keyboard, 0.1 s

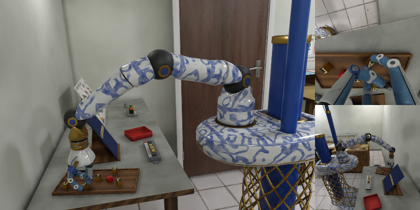R -282 491 747, 0 100 2, -86 -1 51, 27, tips 0 28 103, 16 8 147, -16 8 146. Base. Camera 523, -1 27 96, 100 5 0

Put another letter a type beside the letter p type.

> d1 r7 w1 x15
